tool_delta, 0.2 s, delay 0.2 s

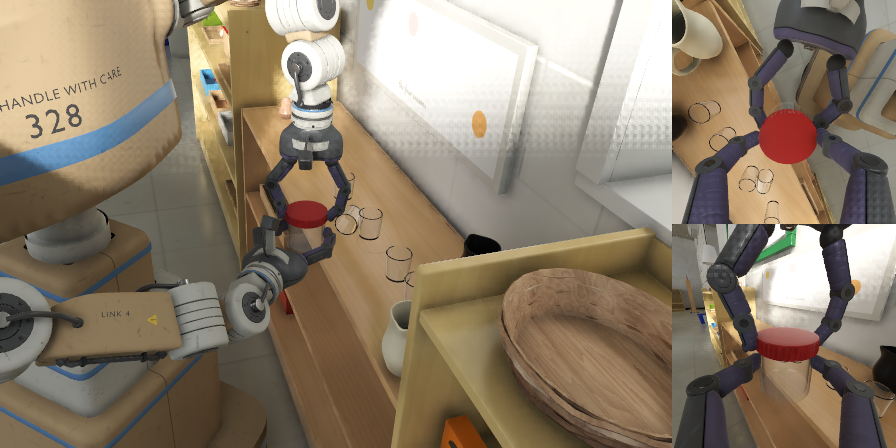R -28 515 804, 32 5 94, 95 0 -32, 51, tips 0 -32 144, 0 36 147. L -20 483 806, 0 100 0, -100 0 3, 58, tips 0 42 146, 0 -32 146. Camera 655, 2 53 85, 100 -4 0

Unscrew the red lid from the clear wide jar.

R500501500499500500485t500521495i500457482 L498499500500500466485t500473494i500538486
